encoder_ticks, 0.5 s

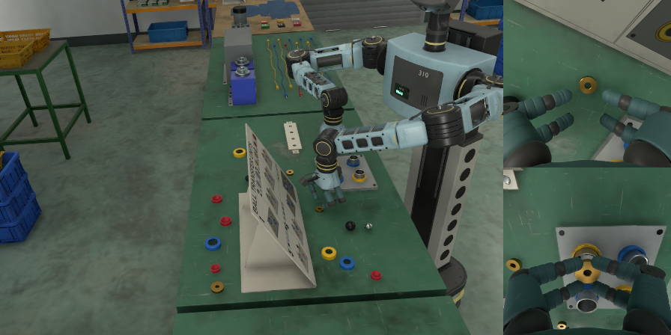R joints 79 44 -89 126 80 -89 -70, 358 -110 51, 0 0 -100, -88 48 0, 8, tips 19 -12 109, 19 13 112, -19 13 109, -19 -12 111. L joints 96 17 -113 78 -80 70 -37, 517 59 19, 0 0 -100, -10 -100 0, 34, tips 19 25 110, 19 -25 109, -19 -25 110, -19 25 109. Torso joints 684. Base. Camera 1212 897 889, -39 -73 -56, -86 50 -6
2948,2547,1035,3478,2955,1031,1255,8,19,-12,109,19,13,112,-19,13,109,-19,-12,111,3139,2239,760,2941,1138,2846,1628,34,19,25,110,19,-25,109,-19,-25,110,-19,25,109,684,0,0,2048

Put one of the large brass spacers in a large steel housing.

2945,2549,1026,3475,2948,1040,1251,0,19,-4,102,19,-1,101,-19,1,99,-19,2,102,3129,2239,763,2938,1129,2845,1629,33,19,25,109,19,-25,109,-19,-25,109,-19,25,109,686,0,0,2048
